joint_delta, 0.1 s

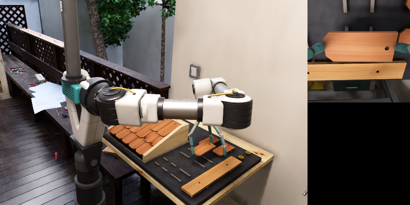R joints 101 56 -104 107 -98 94 -100, 473 -294 117, 3 -26 -97, 87 -47 15, 147, tips 0 -76 200, 67 40 199, -75 43 199. Torso joints 406. Base. Camera -374 -882 764, 60 70 -39, 77 -64 3

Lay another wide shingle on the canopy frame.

R522479519517522529533485t500506501i492490501m500499500 B500500500
